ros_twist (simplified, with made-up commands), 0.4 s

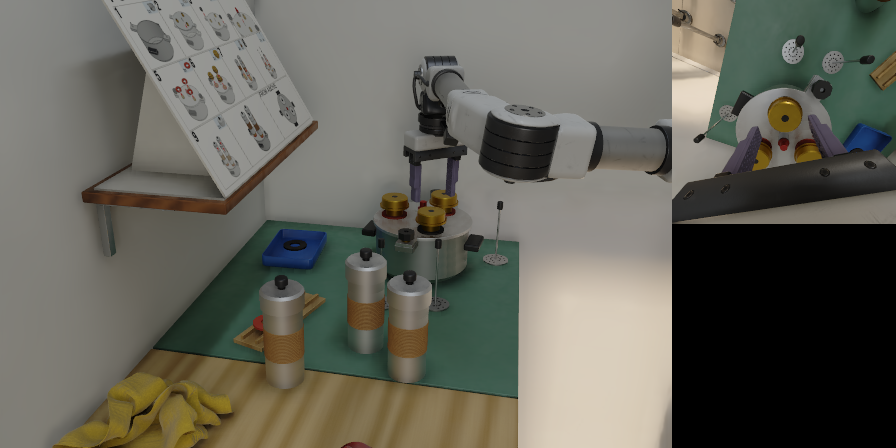R 729 -135 184, 1 -1 -100, 72 69 0, 66. Base. Camera 466 1092 633, 33 -86 -38, -94 -35 -1

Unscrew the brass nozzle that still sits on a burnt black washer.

twist: {linear: {x: 0.003, y: 0.002, z: -0.077}, angular: {x: 0.00, y: -0.02, z: -0.21}}
gripper: {position: 0.066}
cmd_vel: {linear: {x: 0.000, y: 0.000}, angular: {z: 0.000}}
